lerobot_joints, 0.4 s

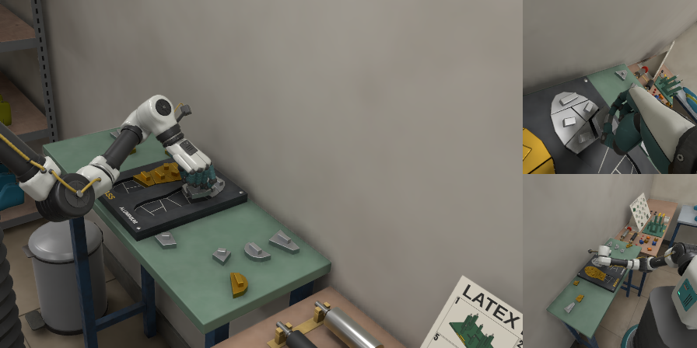R joints 14 33 93 -9 -107 86, 398 -535 56, 1 -5 -100, -11 -99 5, 7, tips 18 31 107, 19 60 109, 6 44 63, -10 42 56, -22 41 51. Torso joints 458. Base. Camera -711 -1100 829, 81 29 -50, 37 -93 7
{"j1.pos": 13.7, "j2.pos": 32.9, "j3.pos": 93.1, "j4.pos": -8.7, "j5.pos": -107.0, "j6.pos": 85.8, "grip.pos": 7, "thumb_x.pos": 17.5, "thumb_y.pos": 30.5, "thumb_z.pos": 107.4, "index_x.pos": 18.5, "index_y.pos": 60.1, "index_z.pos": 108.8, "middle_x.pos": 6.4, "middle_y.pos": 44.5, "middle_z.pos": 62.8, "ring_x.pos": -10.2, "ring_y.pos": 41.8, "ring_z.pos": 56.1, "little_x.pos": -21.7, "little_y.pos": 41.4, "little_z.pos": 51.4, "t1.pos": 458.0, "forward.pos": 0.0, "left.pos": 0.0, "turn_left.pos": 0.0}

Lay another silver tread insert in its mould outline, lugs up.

{"j1.pos": 13.6, "j2.pos": 32.5, "j3.pos": 92.3, "j4.pos": -9.2, "j5.pos": -106.1, "j6.pos": 85.9, "grip.pos": 0, "thumb_x.pos": 17.4, "thumb_y.pos": 37.4, "thumb_z.pos": 103.3, "index_x.pos": 20.0, "index_y.pos": 50.3, "index_z.pos": 103.8, "middle_x.pos": 6.4, "middle_y.pos": 44.5, "middle_z.pos": 62.7, "ring_x.pos": -10.4, "ring_y.pos": 42.0, "ring_z.pos": 55.7, "little_x.pos": -20.9, "little_y.pos": 40.5, "little_z.pos": 52.1, "t1.pos": 458.0, "forward.pos": 0.0, "left.pos": 0.1, "turn_left.pos": 0.0}
